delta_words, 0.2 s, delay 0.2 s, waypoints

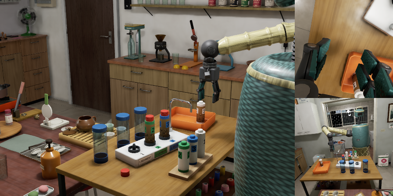R 284 511 1660, 0 100 0, -84 0 55, 61. Base. Camera 1616, 0 29 96, 100 1 0

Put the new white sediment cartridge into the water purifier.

R left 10 up 10 near 100 tipaway 0 B501500500
